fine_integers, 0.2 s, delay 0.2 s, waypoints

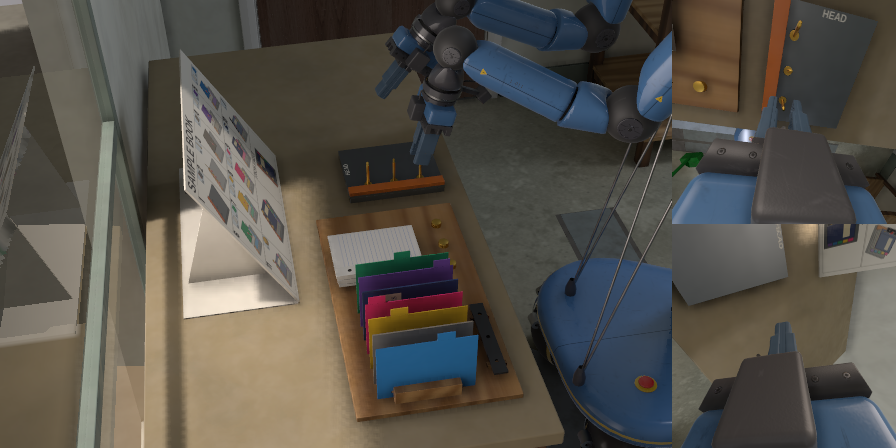R 604 -162 109, 64 6 -77, 77 1 64, 0. L 565 9 71, 26 0 -97, 0 -100 0, 20. Base. Camera 877 1413 1109, -8 -76 -64, -99 14 -5
60395,-16241,10937,18103,18599,7203,0,56524,937,7057,31099,30,4141,2042,0,0,0

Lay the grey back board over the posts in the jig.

60359,-16248,10988,18104,18597,7207,0,55965,4151,9707,30917,4,5587,1442,-27,-8,-3
